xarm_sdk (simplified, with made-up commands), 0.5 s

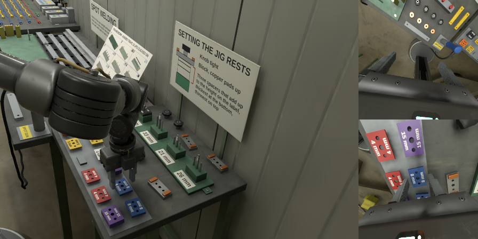R 339 -521 40, 0 0 -100, 95 -30 0, 50. L 352 160 349, 0 0 -100, 0 -100 0, 110. Base. Camera -126 -1008 683, 70 48 -53, 61 -79 10
right.set_servo_cartesian([338.7, -521.3, 39.8, 179.8, -0.1, 72.4])
right.set_gripper_position(389)
left.set_servo_cartesian([351.6, 160.0, 349.2, 180.0, 0.0, 0.0])
left.set_gripper_position(850)
base.move(0.0, 0.0, 0.0)

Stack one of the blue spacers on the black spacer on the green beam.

right.set_servo_cartesian([338.6, -521.4, 23.0, 179.8, -0.1, 72.5])
left.set_servo_cartesian([352.2, 160.0, 349.1, 180.0, 0.0, 0.0])
